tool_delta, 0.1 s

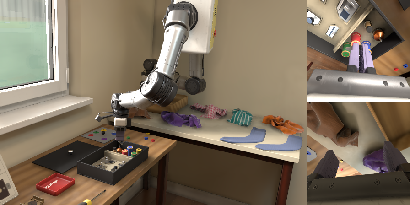R -3 440 1904, -1 100 0, 79 1 61, 94. L -124 527 1307, -1 100 0, -8 0 100, 5. Base. Camera 638, 2 26 97, 100 -6 0

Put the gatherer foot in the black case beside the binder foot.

R500500500 L517478500500500481495 B500500500
